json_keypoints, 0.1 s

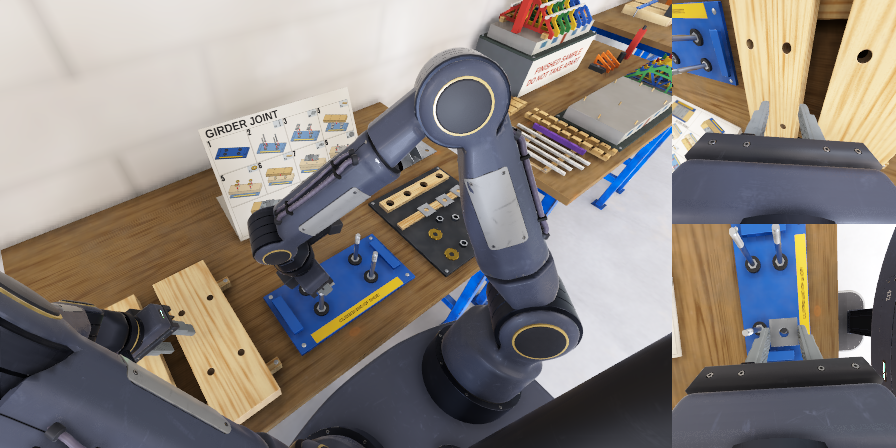R 361 -26 132, 0 -38 -93, -100 -1 0, 39. L 429 253 97, 11 -42 -90, 5 91 -42, 42. Base. Camera 43 192 760, 51 -41 -76, -59 -80 3
{"right": {"points": [361.3, 19.1, 243.3, 391.0, -26.0, 132.1, 331.8, -26.4, 132.2]}, "left": {"points": [415.7, 303.7, 204.5, 430.3, 280.8, 83.6, 427.5, 224.8, 109.8]}, "base": [0.0, 0.0, 0.000]}

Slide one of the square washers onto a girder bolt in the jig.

{"right": {"points": [361.2, 18.2, 237.8, 371.3, -27.0, 126.7, 351.3, -27.1, 126.7]}, "left": {"points": [415.7, 303.8, 204.5, 430.3, 281.0, 83.6, 427.4, 225.0, 109.7]}}
